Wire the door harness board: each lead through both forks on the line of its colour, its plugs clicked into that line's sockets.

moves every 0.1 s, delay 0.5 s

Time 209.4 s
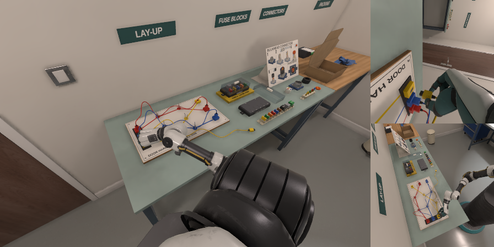C546 R446655369448553568419497441007t516530624i516560625m506545562r490543555l478542550e551629302 E448545

R501507500499500502500
R501505500499500502500
R500504500499500502500
R500503499498504501500t502515496i503485495
R499503499499508500500t503519494i503482493
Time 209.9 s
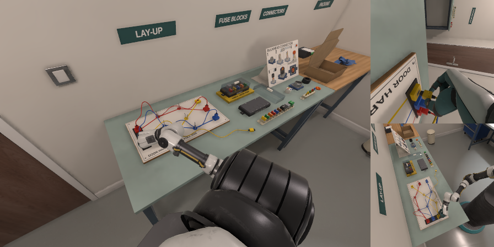C546 R446661369455560566417500444007t516530624i516560625m506545562r490543555l478542550e546632301 E448545

R499503498499511500500t503521493i503479492
R498503498499511500500t504524491i504476490
R499503499499508500500t505527490i505474488
R500503499500503499500t506528488i505473487
R501504500500497500500
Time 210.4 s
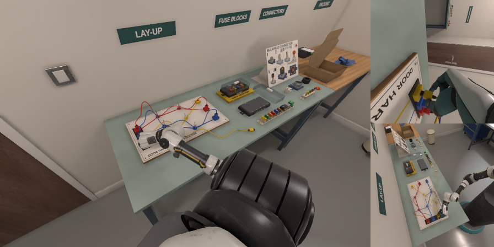C546 R445662370454560566416495446007t515531623i516560625m506545562r490543555l478542550e546632300 E448545

R501504500499493500500
hold
hold
Rt507527489
hold
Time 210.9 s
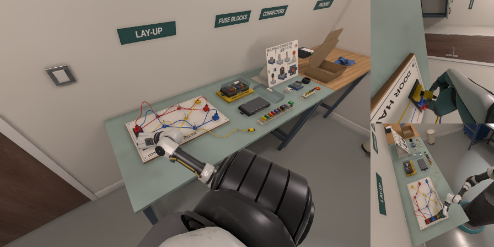C546 R445662370462560571410495456006t513532623i516560625m506545562r490543555l478542550e543636294 E448545

R501505499
hold
hold
R501506499499500500500
R502508499498501500500
R502510499498501501500
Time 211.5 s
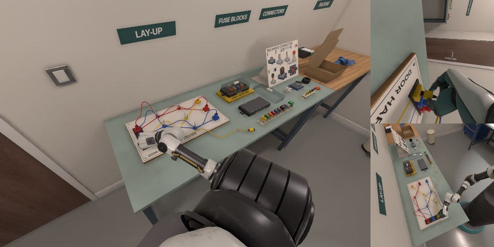C546 R445662370458559568413494451006t514532623i517560625m506545562r490543555l478542550e545634297 E448545

R502511499498502500500t508527489
R503511499
R502510499498501499500
R502509499
R502509499t511527489
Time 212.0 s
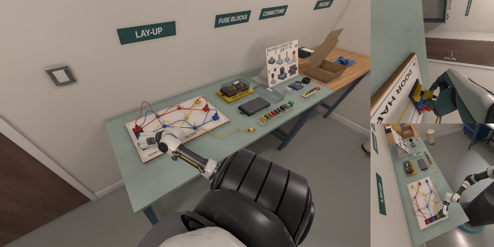C546 R445662370457559568413493451006t514532623i517560625m506545562r490543555l478542550e545634297 E448545

hold
hold
hold
Rt512526489
R502508499499499498500
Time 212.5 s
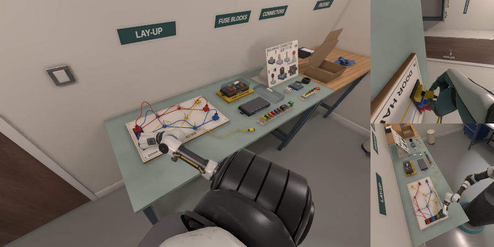C546 R446663370457559568412490453005t512533623i516561625m506545562r490543555l478542550e546634297 E448545

R501504499500498497500
R500501499500497496500
R500498499500496495500
R499495499501496496500
R499492498501496497500
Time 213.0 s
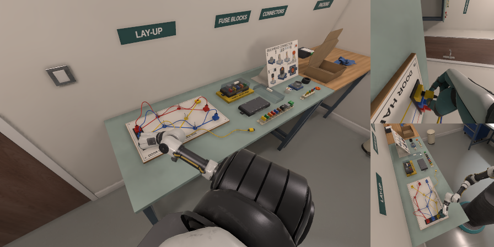C546 R446663370457559568412490453005t513533623i516561625m506545562r490543555l478542550e546634297 E448545

R498490498502496497500
R498489498502496497500t501521492i502479491
R498490499502496498500t498512497i501487496
Rt495510498i501489497
Rt495510497i502489496
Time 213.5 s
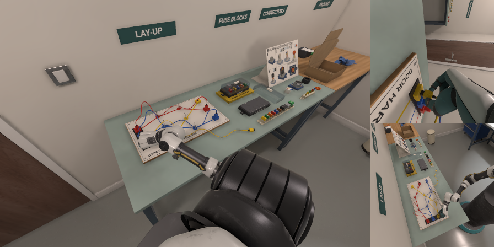C546 R446662370456560567414495448006t518532623i517560625m506545562r490543555l478542550e546633299 E448545

Ri502488496
hold
hold
hold
R499500499502499498500
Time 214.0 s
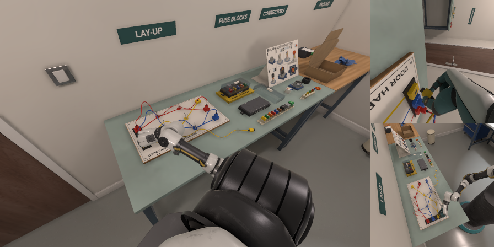C546 R445658369454560566418500443007t523531624i515561625m506545562r490543555l478542550e547632302 E448545

R499501499506497496500
R499502499510494495500t498512497
R500503498512493494500
R500503499511494494500
R500503499508495495500
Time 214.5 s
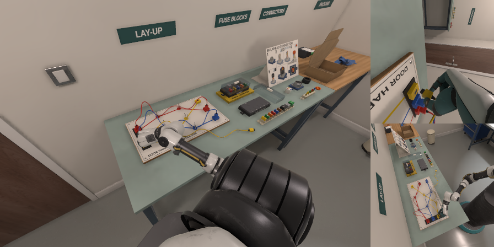C546 R445658369454560566418500443007t520531624i516561625m506545562r490543555l478542550e547632301 E448545

R499501499
hold
hold
hold
hold
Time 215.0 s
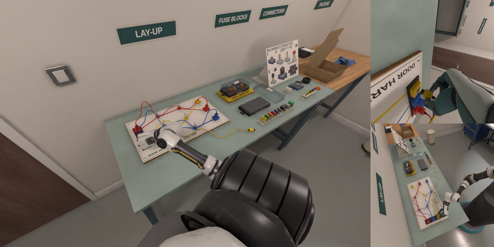C546 R446660369453553570423515437007t518531624i516561625m506545562r490543555l478542550e545633300 E448545

R499500499498505502500
R499503500496509504500t498512497
R499506499495508504500
R500506500497504504500
R501505500499500503500
R501503500499500502500
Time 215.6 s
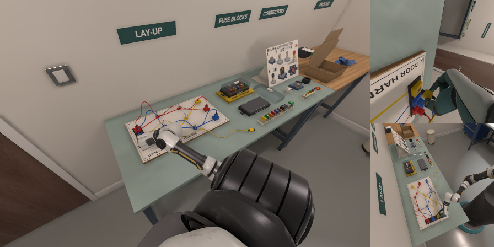C546 R445660369453552571425519436007t518531624i516561625m506545562r490543555l478542550e544634299 E448545

R500502499499504501500t502513496i502486495
R499502499499508500500t503516494i503483493
R498502499500511500500t504519493i504480492
R498502500500511500500t504522492i504477491
R499502500500508500500t505524491i505474489
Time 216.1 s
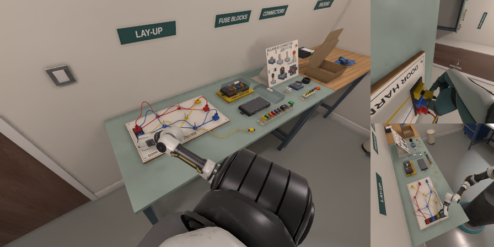C546 R446663370455553572419510442007t514531624i515561625m506545562r490543555l478542550e544635297 E448545

R500502500500503499500t506527489i505472487
R501503500499497500500
R502503501499493500500
R502503501499494500500
hold
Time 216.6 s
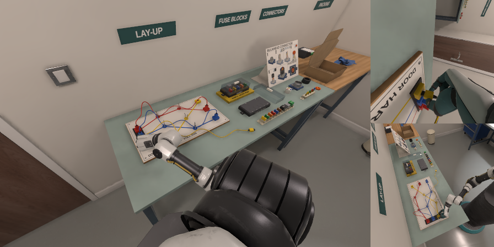C546 R445663370465553577412509454006t514532624i515561625m506545562r490543555l478542550e540638291 E448545

hold
hold
hold
hold
hold
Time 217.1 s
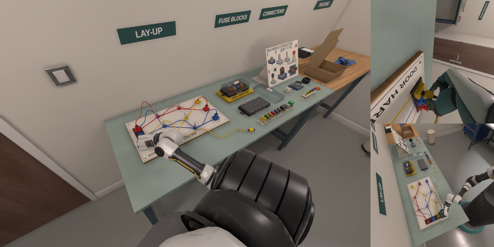C546 R445663370460553575414507449006t514532623i516561625m506545562r490543555l478542550e542637293 E448545

R500501500
R500499500
R500499500498498502500
R501499499496496505500
R501499499495496507500
R501499499495496507500t506527488
R500500499497496505500
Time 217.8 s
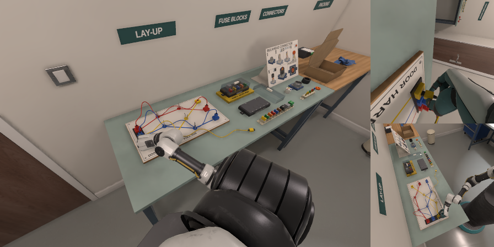C546 R446663370460553575414508449006t514532623i516561625m506545562r490543555l478542550e542636294 E448545

R500501499499496502500
R499501499500500500500
R498502499500504499500
R498502498499508500500
R498502498500508500500t508527489
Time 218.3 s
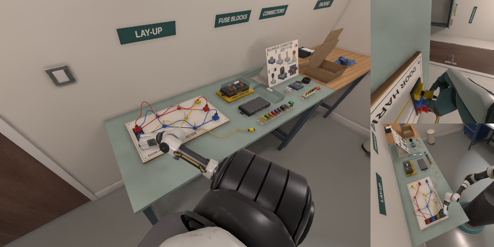C546 R446662370453554570417498445006t515532624i516560625m506545562r490543555l478542550e547633298 E448545

R499503499500503500500
R500504500500498499500
R501504500499497499500
hold
hold
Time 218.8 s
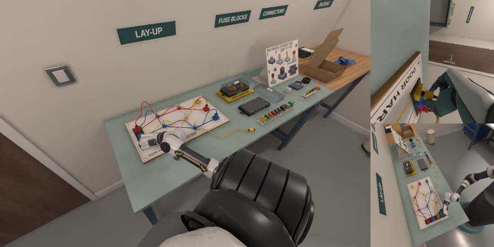C546 R446663370453553571415496447006t514532623i516560625m506545562r490543555l478542550e547634297 E448545

hold
R500501499
R500499499
R500498499
R499498500499499499500
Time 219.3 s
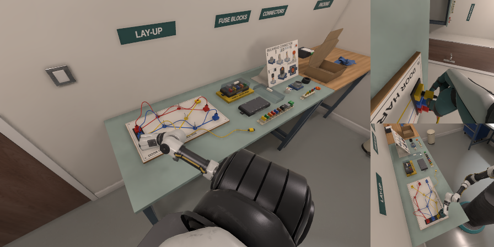C546 R446663370453553571415496448006t514532623i516561625m506545562r490543555l478542550e547634297 E448545

R499498500497497498500
R499497500494495496500
R500498499495496497500
R500498499t503520493i503480492
Rt501515495i502484494
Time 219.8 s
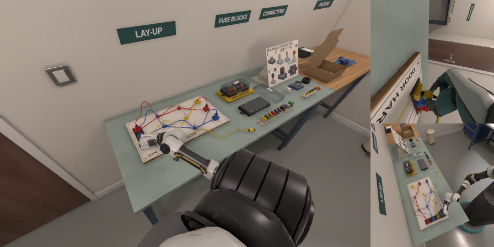C546 R446662370454554571415496448006t515532623i516560625m506545562r490543555l478542550e547634297 E448545

Rt500512497i502487496
Rt500511497i502488496
hold
Rt500512496
hold
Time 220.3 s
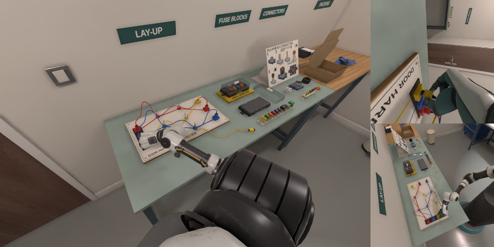C546 R446662369452559565418495444006t520532623i515560625m506545562r490543555l478542550e548631301 E448545

Rt499512497
R499499499500499499500
R499498499498499498500
R499498500496500497500
R499498500495499497500
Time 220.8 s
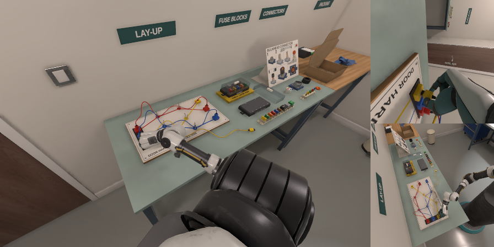C546 R446662369452559565418495444007t519531624i516561625m506545562r490543555l478542550e548631301 E448545

R500499500496497498500
R500500499498500499500
R499501498500505499500t499512496
R499501498500501500500t499513495i502486495
R500501499500495500500t500516495i503483494
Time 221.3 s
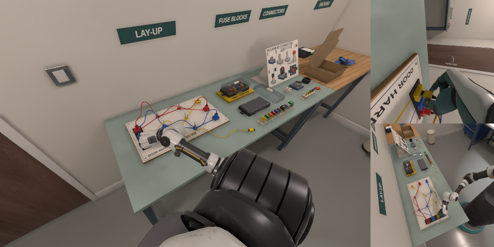C546 R446662369453562563418496443007t518531624i516561625m506545562r490543555l478542550e547631302 E448545

R500502500500498500500t502519493i504480492
R499502500500506499500t502522492i504477491
R499503498t502525490i504475488
R500503499500500499500t504527489i505472487
R500502500500497500500
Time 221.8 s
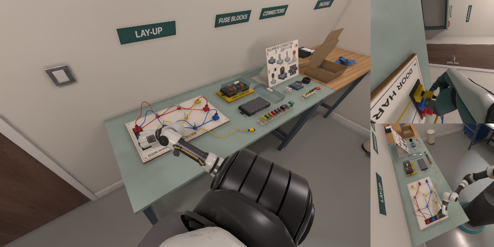C546 R446663369455565561417495444007t516531624i515561625m506545562r490543555l478542550e546632302 E448545

hold
R500502500
hold
hold
Rt504525490i505474488
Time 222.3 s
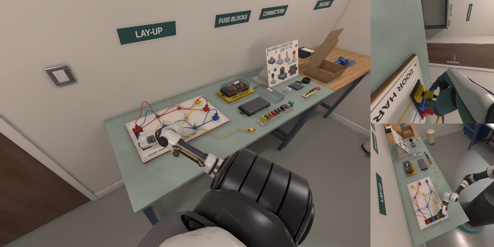C546 R446663370456565562417495445006t515532623i516561625m506545562r490543555l478542550e545632302 E448545

R499503500499500499500t504523491i505476489
R499502500494500496500t504522492i504477491
R499501501489500492500t504521492i504478491
R499500502486500490500t504520493i504479492
R498500502485500490500t504519494i504479492
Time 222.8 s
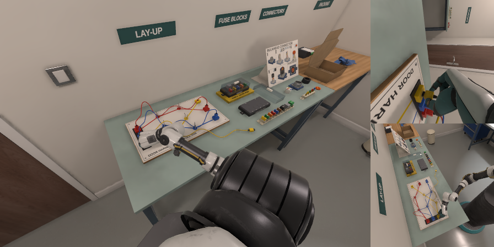C546 R446663370454564561418495443006t515532623i516561625m506545562r490543555l478542550e546631303 E448545

R498500501485500491500
R499500501484500490500t504518494
R499500501485500490500
R499500501485500490500
R499500501485500491500
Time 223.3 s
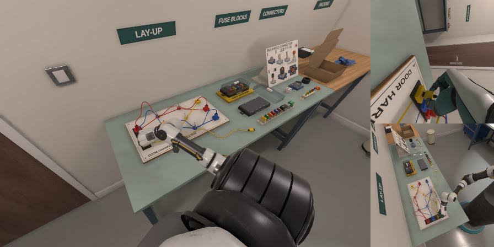C546 R445663370459574553417495444006t515532623i515561625m506545562r490543555l478542550e542631306 E448545

R499500501485500491500
R499500500490500494500
hold
hold
R502502497500500499500t505521492i503476490r500500501
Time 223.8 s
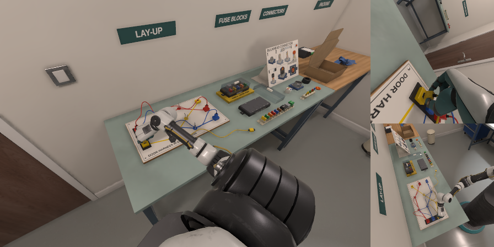C546 R445663370472590533417494445006t515532624i517561625m506545562r490543555l478542550e532628313 E448545

R502504497t506528488i504470485
R502504497t507529487i506470485
R502504498t506530487i506468485
R502504498
Rt506530487r500500499
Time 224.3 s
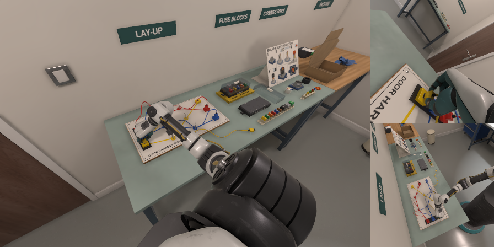C546 R445663370479596520416493446006t515532624i517561625m506545562r490543555l478542550e525626317 E448545

Ri506468484
hold
hold
R501506499
R501507499
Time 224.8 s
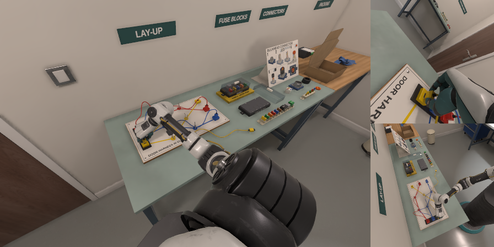C546 R446663370479596520416493446005t515533623i516561625m506545562r490543556l478542551e526626317 E448545

R502508499
R502509498
R502510498
R502511499
hold
Rt504530487
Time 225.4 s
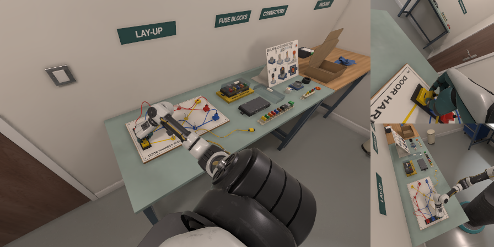C546 R446664371479596520416493446005t515533623i516561625m506545562r490543556l478542550e526626317 E448545

hold
hold
R503511498
hold
R503512498
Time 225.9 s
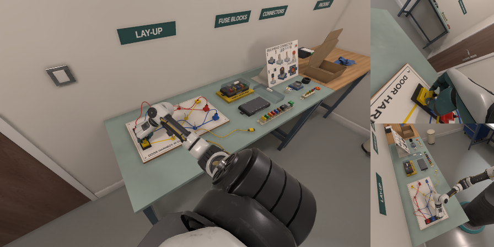C546 R445664371479595521416493446005t515533623i516561625m506545562r490543556l478542550e525626317 E448545

R503512498
hold
R503512498
R503511498
hold
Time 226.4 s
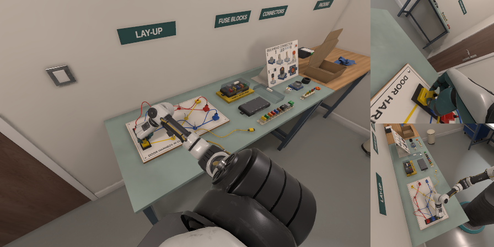C546 R446664371479595521416493446005t513533623i515561625m506545562r490543556l478542550e526626317 E448545

R502511499
hold
hold
R502511500t507531486i507466482
R502512500t507532485i507464481
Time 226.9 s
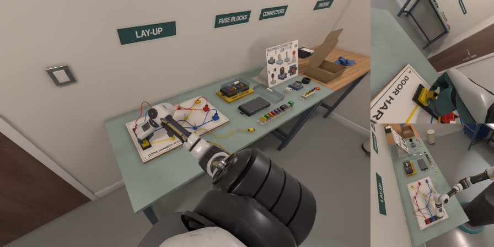C546 R446665371479595521416493446005t512534623i515562625m506545562r490543556l478542550e526626317 E448545

R503513500
R503514500t507532485
R503514501
R502513501
hold
R502512500
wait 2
